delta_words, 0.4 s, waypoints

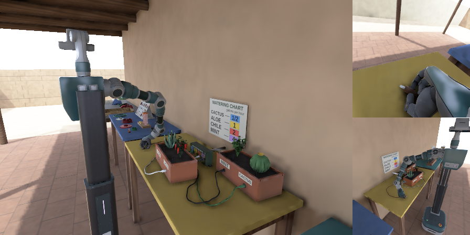R -276 630 1518, -16 92 -36, -92 0 40, 2, tips 18 34 106, 18 58 107, 7 44 64, -10 40 57, -21 41 52. Base. Camera 626, 0 23 97, 100 1 0

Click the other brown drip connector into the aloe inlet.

R up 27 near 3 ccw 2 close 2t500503498i501493496m500501499r500502499l500500500 B500500500
